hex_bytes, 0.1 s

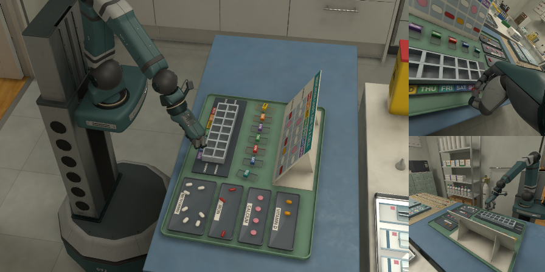R -69 1235 1209, 0 99 10, 62 8 -78, 0, tips 18 34 106, 19 52 108, 7 44 65. Base. Camera 1275, -2 70 71, 100 3 0

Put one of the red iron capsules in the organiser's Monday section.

8A371B82A7EA7E4767FFF800800800800800800800800800800800800
